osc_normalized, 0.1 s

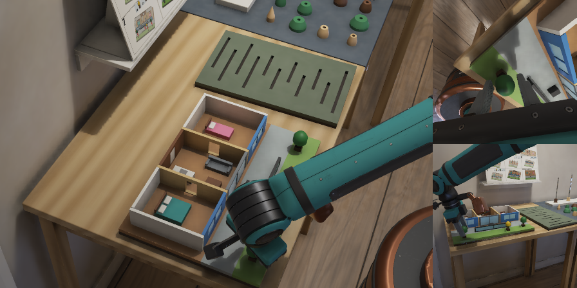R 636 179 816, -6 -29 -95, 72 -67 16, 44. Camera 702 810 1830, 2 -66 -75, -99 -9 5

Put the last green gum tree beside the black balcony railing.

[-0.009, 0.009, 0.051, 0.000, 0.000, 0.000, 0.20]
